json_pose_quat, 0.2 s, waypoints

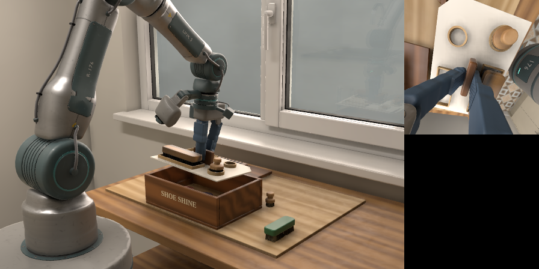R 492 17 161, -8 6 -99, -100 1 8, 13. Base. Camera -485 -916 578, 70 67 -26, 68 -73 -2
{"arm": {"position": [0.492, 0.017, 0.161], "rotation": [0.010, 0.703, -0.710, -0.050], "gripper": 0.013}, "base": [0.000, 0.000, 0.000]}

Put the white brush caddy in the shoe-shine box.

{"arm": {"position": [0.480, 0.028, 0.151], "rotation": [0.013, 0.703, -0.709, -0.057], "gripper": 0.000}, "base": [0.000, 0.000, -0.001]}
